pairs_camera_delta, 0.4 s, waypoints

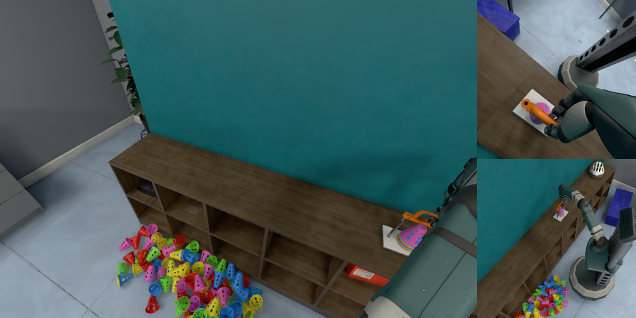R 686 200 740, 27 31 91, -43 89 -18, 9, tips 15 32 125, 22 55 126, 4 57 125. Base. Camera 834, 0 -76 -65

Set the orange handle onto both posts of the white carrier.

position x=+0 y=+7 z=+6 rotation rx=-0.1 ry=-0.1 rz=+0.1 grip=-9 thumb thumb_x=+4 thumb_y=+15 thumb_z=-4 index index_x=-1 index_y=-12 index_z=-4 middle middle_x=+0 middle_y=-5 middle_z=-2 | base forward=+0 left=+0 turn_left=+0.0
